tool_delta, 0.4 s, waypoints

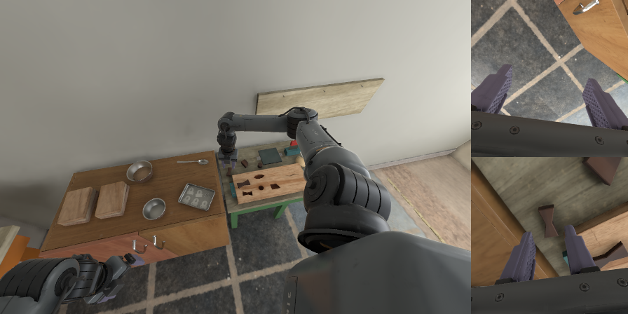R -36 752 513, 0 100 -1, 99 0 -12, 40. L -348 651 19, -1 100 6, 60 -4 80, 94. Base. Head -72 53. Camera 828, 0 80 61, 100 0 0

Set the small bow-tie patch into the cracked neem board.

R501499550500501502500 L500500500 B500500500 E500500
